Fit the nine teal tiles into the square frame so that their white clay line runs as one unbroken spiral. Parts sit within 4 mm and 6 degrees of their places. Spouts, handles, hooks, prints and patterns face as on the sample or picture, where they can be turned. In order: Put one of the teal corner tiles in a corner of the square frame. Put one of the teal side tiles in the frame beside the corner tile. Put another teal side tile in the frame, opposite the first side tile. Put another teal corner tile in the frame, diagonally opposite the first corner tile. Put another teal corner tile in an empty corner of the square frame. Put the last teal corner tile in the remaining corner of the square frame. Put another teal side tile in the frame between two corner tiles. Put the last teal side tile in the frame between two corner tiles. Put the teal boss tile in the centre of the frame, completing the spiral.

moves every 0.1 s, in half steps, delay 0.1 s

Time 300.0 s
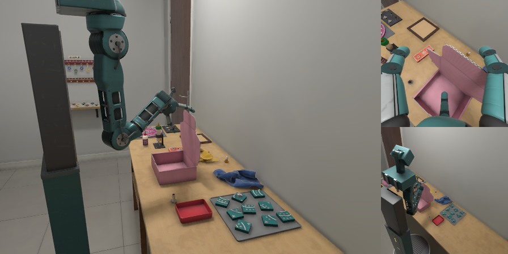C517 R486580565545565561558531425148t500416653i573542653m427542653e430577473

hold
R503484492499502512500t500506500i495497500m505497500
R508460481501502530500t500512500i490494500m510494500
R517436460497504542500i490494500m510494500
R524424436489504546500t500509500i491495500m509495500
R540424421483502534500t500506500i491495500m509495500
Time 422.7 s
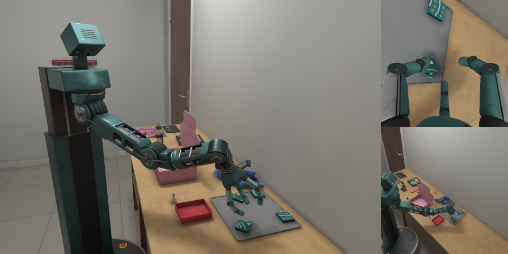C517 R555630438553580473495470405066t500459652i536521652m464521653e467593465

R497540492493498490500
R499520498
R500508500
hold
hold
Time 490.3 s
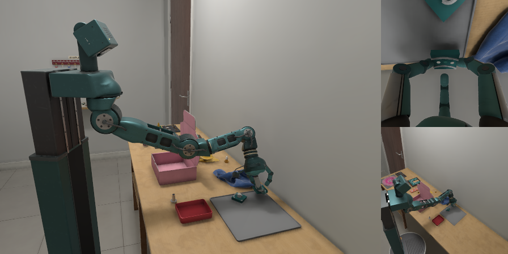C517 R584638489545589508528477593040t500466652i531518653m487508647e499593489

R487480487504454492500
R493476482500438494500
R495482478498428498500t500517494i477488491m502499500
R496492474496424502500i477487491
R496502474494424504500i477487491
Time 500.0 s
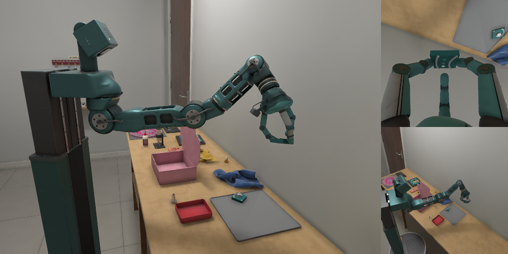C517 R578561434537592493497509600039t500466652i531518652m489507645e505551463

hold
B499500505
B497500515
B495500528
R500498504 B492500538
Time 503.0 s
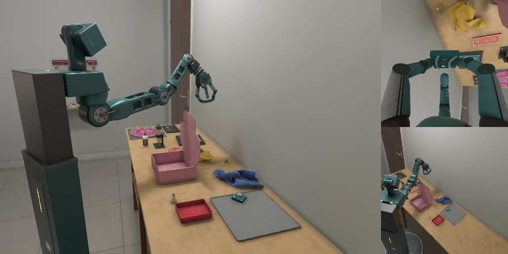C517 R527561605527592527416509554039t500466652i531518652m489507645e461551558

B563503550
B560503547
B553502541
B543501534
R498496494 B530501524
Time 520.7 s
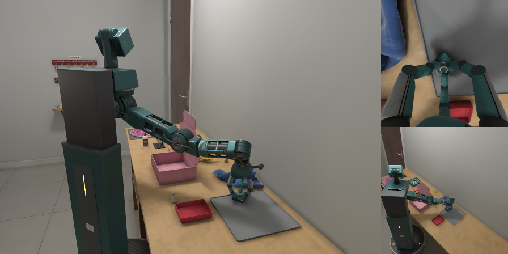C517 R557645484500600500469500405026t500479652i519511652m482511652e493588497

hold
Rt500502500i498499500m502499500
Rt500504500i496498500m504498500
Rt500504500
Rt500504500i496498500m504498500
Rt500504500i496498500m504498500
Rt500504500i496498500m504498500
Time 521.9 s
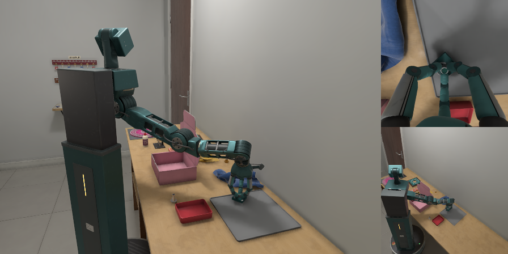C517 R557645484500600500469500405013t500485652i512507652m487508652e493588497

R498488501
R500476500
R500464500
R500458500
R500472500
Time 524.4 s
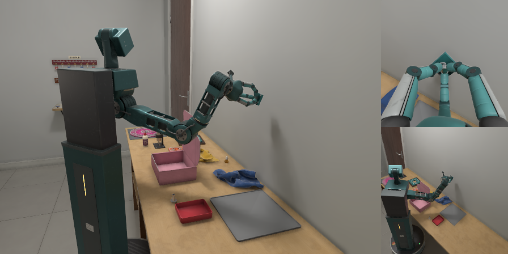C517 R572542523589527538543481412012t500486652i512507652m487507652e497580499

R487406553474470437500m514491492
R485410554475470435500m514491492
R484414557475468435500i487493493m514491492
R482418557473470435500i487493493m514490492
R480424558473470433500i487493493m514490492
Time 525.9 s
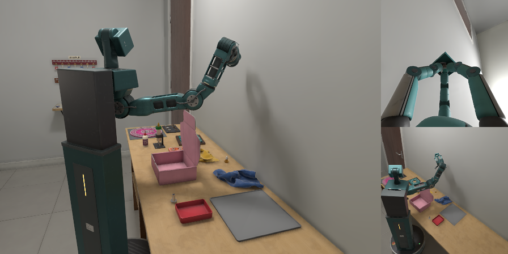C517 R551495580507481598455412486012t500486652i512507652m487507652e505548522

R453532608470472445500i482490488m519487487
R453540608469470447500m519487487
R454546605470470449500i482490489m519487488
R456554604470470451500i482490489m519487488
R457562602469470454500i482490489m519487488
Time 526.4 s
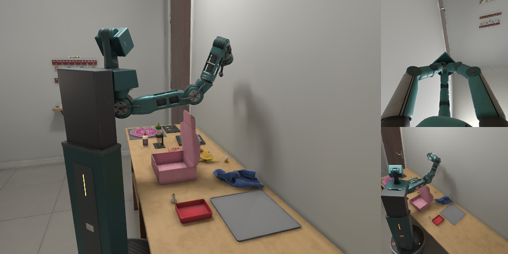C517 R538506608478512597421440490012t500486652i512507652m487507652e505546543

R456566600466470457500m519487487
R458570597463470460500m519487487
R459576595462472463500m519487487
R461584590460474465500m519487487
R464592585457478468500m519487487
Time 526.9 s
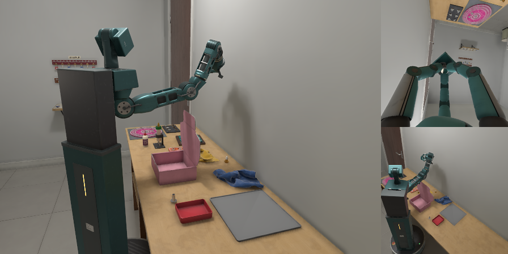C517 R526526633466552578407468481012t500486652i512507652m487507652e498545567

R468598579459482472500m519487487
R470604572460486476500m519487487
R472610565462488477500m519487487
R472614560465490478500m519487487
R472618554467492478500t499512494i485492491m516488490
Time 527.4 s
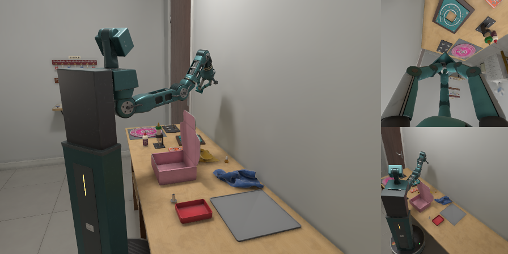C517 R518555652472583548405482475012t500486652i512507652m487507652e486550588

R472622548471492478500t499510495i487494493m513490492
R473624543476492479500t499510495i487494493m513490492
R475624536478492480500t499510495i487494493m513490492
R475626532483492481500t499510495i487494493m513490492
R476628529487490481500t499510495i487494493m513489492
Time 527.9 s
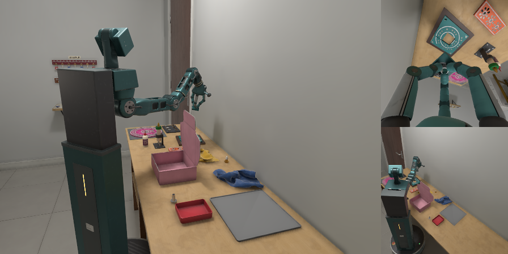C517 R512588663486596524404493471012t500486652i512507652m487507652e473568600

R476630528487490481500t499510495i487494493m513489492
R476630523489488481500t499510495i487494493m513489492
R476626521493488479500t499510495i487494493m513489491
R476618515495488480500t499510495i487494493m513489491
R479604512496488482500t499510495i487494493m513489491
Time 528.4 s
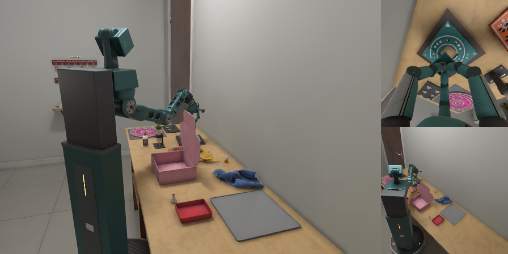C517 R506622669502599514408507461012t500486652i512507652m487507652e460591602

R481582507495490487500t499510495i487494493m513489491
R486558503497492491500t499510495i487494493m513489492
R492530501t499510495i487494493m513489492
R498510501t499510495i487494493m513489491
Rt499510495i487494493m514489491
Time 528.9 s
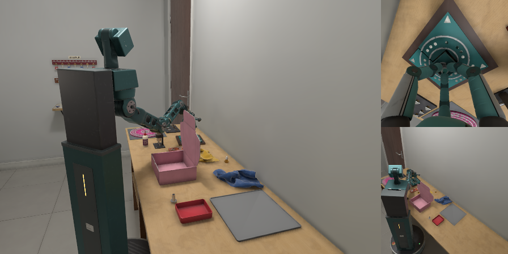C517 R502638670510599512412514455012t500486652i512507652m487508652e453603599

Rt499510495i488494493m514489491
Rt499510495i488494493m514489491
Rt499510495i488494493m514489491
R500502500t499510495i487494493m514489491
R500506500t499510495i487494493m514489491
R499508498t499510495i487494493m514489491
Rt499510495i487494493m514489491
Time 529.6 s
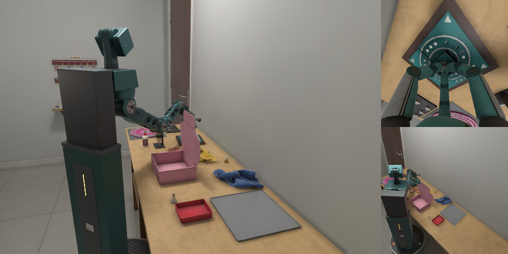C517 R502639670509599512412514455012t500486652i512507652m487507652e453603599

Rt499510495i487494493m514489491
Rt499510495i488494493m514489491
Rt499510495i488494493m514489491
Rt499510495i488494493m514489491
Rt499510495i488494493m514489491
R501504502t499510495i488494493m514489491
R501510502501500497500t499510495i488494493m514489491
R500512500t499510495i488494493m514489491
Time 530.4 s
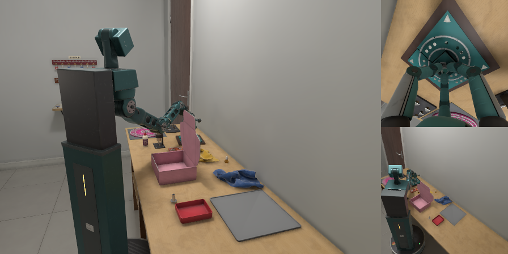C517 R502640670510599512412514455012t500486652i512507652m487507652e453603599

R497508497t499510495i488494493m514489491
R497506499495500504500t499510495i488494494m514489491
R501512504485500512500t499510495i488494494m514489491
R507512508481500513500t499510495i488494494m514489491
R505510507483500512500t499511495i486494493m515488491
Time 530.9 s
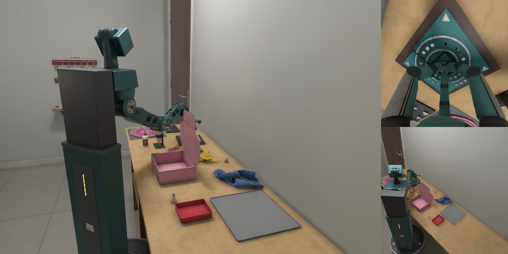C517 R502643671505600506411507454012t500486652i512507652m487507652e454600600

R503506503490500508500t499512494i484493491m516487489
Rt499514493i482491490m518486488
Rt499514493i482491490m518486488
Rt499514493i482492490m518486488
Rt499512494i486493492m515488490
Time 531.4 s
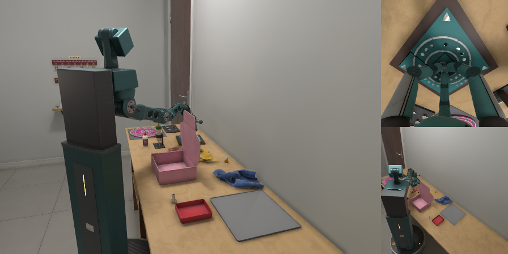C517 R503644671501600500411501454012t500486652i512507652m487507652e457589604

Rt500506497i493497496m508494495
Rt500499500i499500500m501500500
Ri501500500m499500500
Rt500498500i501501500m499501500
Rt500498500i502501500m499501500
Rt500497500m498501500
Ri502501500
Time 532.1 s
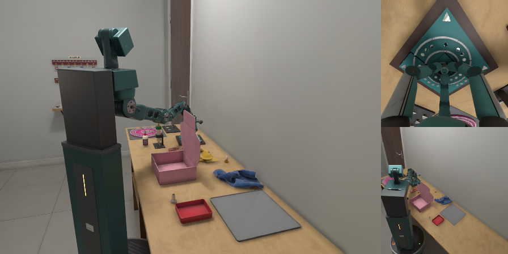C517 R503644671501600500411501454017t500484652i514508652m485509652e457589604

hold
Rt500499500i502501500m499501500
Rt500499500
R500496500
R500488500i501501500
R500472500504504501500t500499500
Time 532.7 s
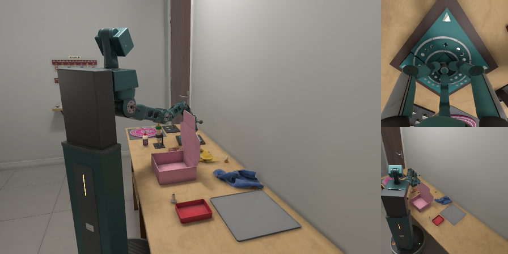C517 R503643671501600499411501454022t500481652i517510652m483510653e457589604

R497454499511514500500
R495444498522528503500t500494500i505503500m495503500
R487442498536544506500t500489500i510506500m490506500
R477444500546556511500t500484500i514508500m486508500
R463448504549558519500t500487500i512507500m487507500
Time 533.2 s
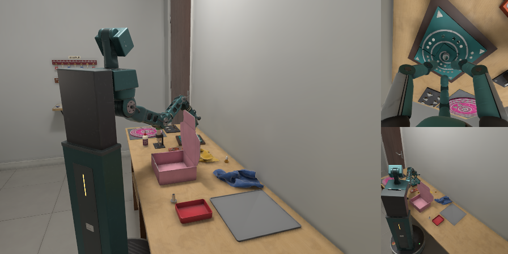C517 R501631671500598520403505478037t500473652i523513652m477513653e456596602

R453458510548556528500
R447470512542550536500
R450482513534542537500
R458492513524530534500
R471498508515518524500
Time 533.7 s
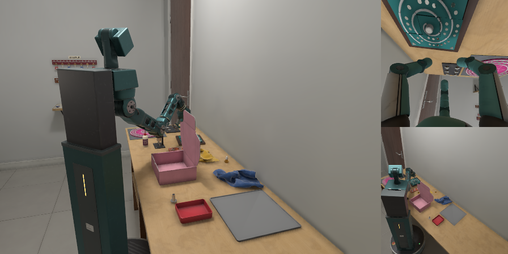C517 R488621675493582557405478521059t500462652i533519652m467519653e452607597

R488500502506508513500
hold
hold
hold
hold
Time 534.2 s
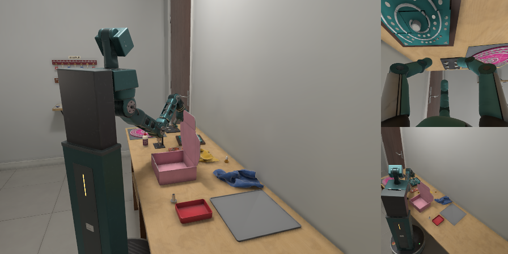C517 R486621676490579561408469525060t500462652i533519652m467519653e452608596

hold
hold
hold
hold
hold
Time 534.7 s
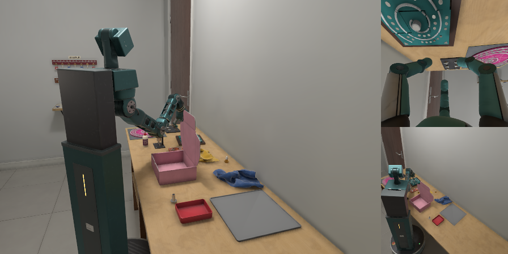C517 R486621676490579561408469525060t500462652i533519652m467519653e452608596

hold
hold
hold
hold
hold
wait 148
done
